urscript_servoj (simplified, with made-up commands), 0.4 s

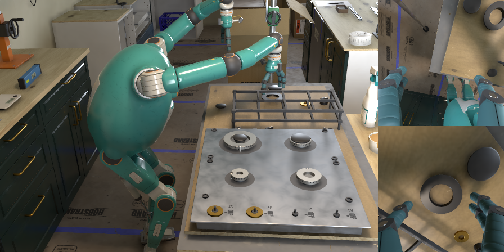R joints 122 20 -70 37 90 -97 9, 633 17 68, 0 0 -100, 82 57 0, 111, tips 0 -64 145, 12 64 147, -12 63 147. L joints 121 78 -54 104 -66 115 -29, 446 242 231, 0 1 -100, 0 -100 -1, 126, tips 0 75 145, 12 -74 147, -12 -74 147. Torso joints 386. Base. Camera 147 -1885 868, 4 89 -45, 100 -7 -5
right: servoj([2.1356, 0.3445, -1.2301, 0.6527, 1.5711, -1.6981, 0.1626])
right: rq_move(31)
right: set_thumb([0.000, -0.064, 0.145])
right: set_index([0.012, 0.064, 0.147])
right: set_middle([-0.012, 0.063, 0.147])
left: servoj([2.1050, 1.3608, -0.9475, 1.8122, -1.1532, 2.0108, -0.4981])
left: rq_move(0)
left: set_thumb([0.000, 0.075, 0.145])
left: set_index([0.012, -0.074, 0.147])
left: set_middle([-0.012, -0.074, 0.147])
set_torso([0.386])
set_base([0.000, 0.000, 0.0000])

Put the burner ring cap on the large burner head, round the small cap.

right: servoj([2.1263, 0.3469, -1.2304, 0.6628, 1.5661, -1.6870, 0.1672])
right: rq_move(30)
right: set_thumb([0.000, -0.065, 0.146])
set_base([0.000, 0.000, -0.0003])
